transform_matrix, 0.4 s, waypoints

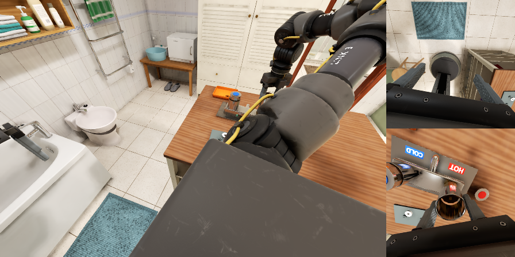R 87 -756 149, 0 0 -100, -76 -65 0, 57. L 457 10 285, 0 0 -100, 0 -100 0, 110. Base. Head -59 46. Camera 92 -69 543, 36 -60 -72, -86 -52 0
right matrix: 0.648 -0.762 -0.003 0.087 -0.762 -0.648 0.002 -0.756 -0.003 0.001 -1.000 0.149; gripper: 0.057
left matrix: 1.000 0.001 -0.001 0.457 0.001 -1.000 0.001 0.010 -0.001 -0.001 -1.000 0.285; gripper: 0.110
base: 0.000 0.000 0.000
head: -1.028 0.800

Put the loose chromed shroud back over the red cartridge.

right matrix: 0.648 -0.762 -0.003 0.089 -0.762 -0.648 0.002 -0.756 -0.003 0.001 -1.000 0.141; gripper: 0.048
